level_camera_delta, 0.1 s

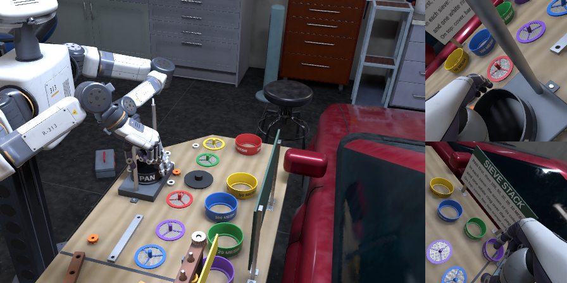R -155 611 868, 0 100 0, 100 0 7, 28, tips 15 17 125, 15 75 125, 6 44 74, -10 40 66, -21 39 60. L -209 855 1191, -5 100 0, -90 -5 44, 96, tips 14 25 116, 21 -116 118, 4 -117 119, -13 -115 117, -27 -111 97. Base. Camera 917, 1 53 85, 100 -3 0

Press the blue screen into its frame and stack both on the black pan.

R501528496500500500494t500505500i500497500m500500501r500500501l500500500 L500485500t501499501i500500500m500499500r500498499l500498498
